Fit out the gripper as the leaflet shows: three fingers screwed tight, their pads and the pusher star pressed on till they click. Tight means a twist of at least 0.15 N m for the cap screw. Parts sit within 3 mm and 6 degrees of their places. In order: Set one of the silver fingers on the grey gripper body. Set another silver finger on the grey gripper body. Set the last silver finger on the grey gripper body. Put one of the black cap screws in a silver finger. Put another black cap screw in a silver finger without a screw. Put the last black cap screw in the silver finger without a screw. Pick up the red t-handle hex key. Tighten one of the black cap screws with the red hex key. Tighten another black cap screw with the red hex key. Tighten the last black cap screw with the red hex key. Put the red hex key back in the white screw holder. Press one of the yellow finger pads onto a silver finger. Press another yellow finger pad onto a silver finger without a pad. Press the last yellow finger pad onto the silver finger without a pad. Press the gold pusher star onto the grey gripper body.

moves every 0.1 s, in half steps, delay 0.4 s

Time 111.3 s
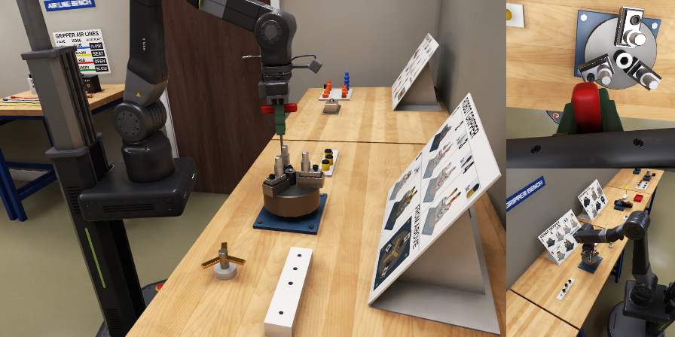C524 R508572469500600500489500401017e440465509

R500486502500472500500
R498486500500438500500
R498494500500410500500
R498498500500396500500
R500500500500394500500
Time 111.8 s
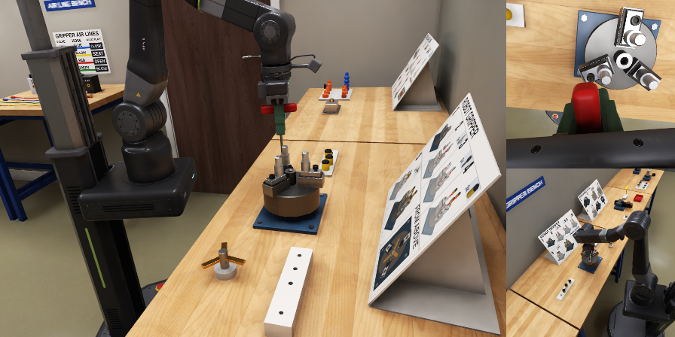C524 R508572469500600500494500400017e439465509

R498498500500394500500
R498498500500392500500
R498498502500392500500
R500500502500392500500
R500500500500392500500
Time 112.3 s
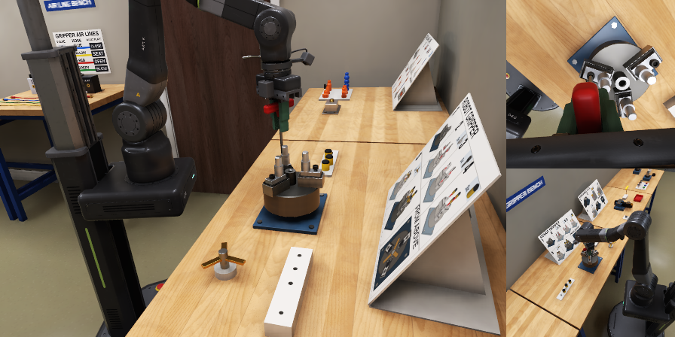C524 R508571469500600500573500432017e439465509

R500498500500392500500
R498498500500394500500
R498498502500394498500
R500498502500392498500
R500498502498392500500
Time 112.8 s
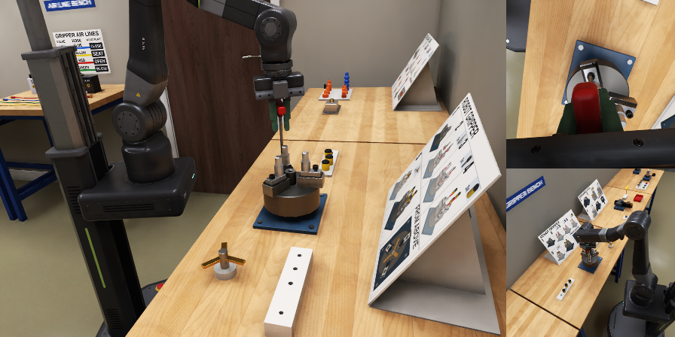C524 R508571469500600500596500527017e439465509

R500500502498392500500
R498500502500392500500
R498498502500392500500
R498498502498394500500
R500498502498394500500
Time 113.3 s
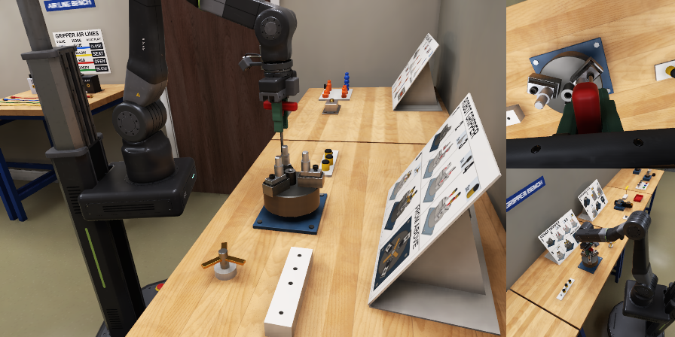C524 R509571469500600500528500596017e439465509

R500498502500392500500
R498498502500392500500
R498498502500392500500
R498498502500392498500
R498498502500392498500
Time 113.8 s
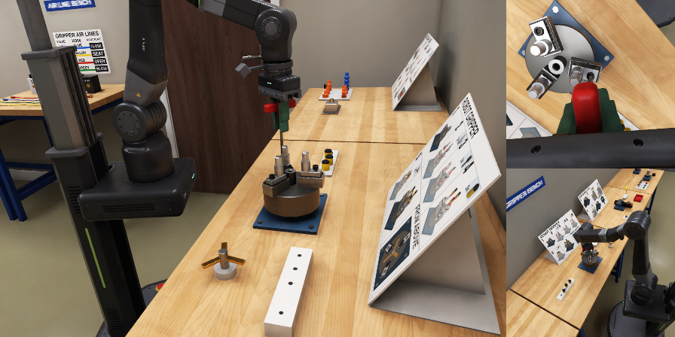C524 R509571469500600500434500575017e439465509

R498498500498392500500
R498498500498400500500
R498500502500438500500
hold
hold
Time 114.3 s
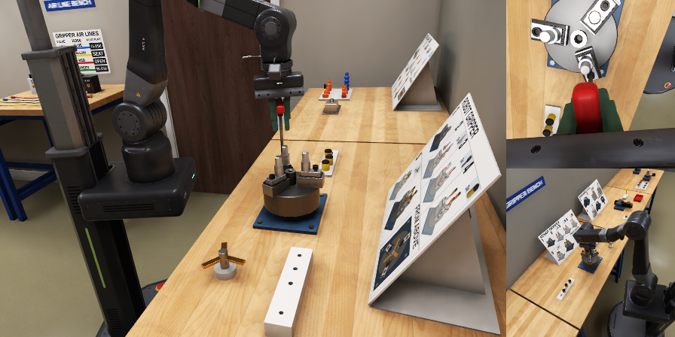C524 R508570469500600500402500482017e439465509

R498498502500500500500
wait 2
R500506500
R500510500500506500500
R500508500500544500500
R500502502500586498500
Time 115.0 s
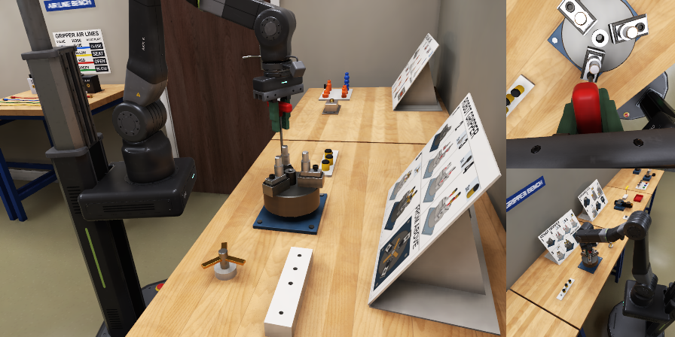C524 R508571470500600500415500447017e439465509

R500500500500606498500
R500500500500610500500
R500500500500610500500
R500500500500610500500
R500500500500610498500
